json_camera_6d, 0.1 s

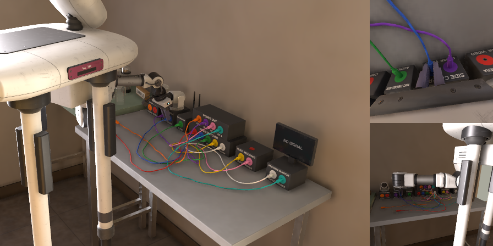R -91 -30 2162, 23 78 58, -63 -34 70, 12. Base. Camera 1729, 6 -92 -40
{"arm": {"position": [-0.091, -0.030, 2.162], "rotation": [-0.742, 0.528, -0.413, -0.630, -0.339, 0.698], "gripper": 0.012}, "base": [0.000, 0.000, 0.000]}

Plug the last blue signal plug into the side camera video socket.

{"arm": {"position": [-0.090, -0.030, 2.162], "rotation": [-0.742, 0.532, -0.408, -0.630, -0.344, 0.696], "gripper": 0.026}, "base": [0.000, 0.000, 0.000]}
